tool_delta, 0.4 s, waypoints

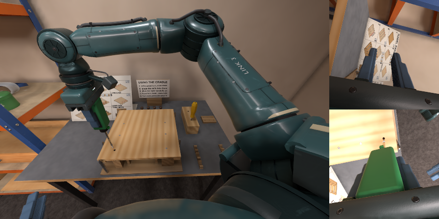R -218 248 269, -1 100 -1, 6 -1 -100, 42. L -394 431 98, -51 2 86, -2 -100 1, 26. Base. Head -32 38. Camera 542, 0 62 79, 100 0 0

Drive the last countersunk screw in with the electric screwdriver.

R501499505500500500490 L500500500 B500500500
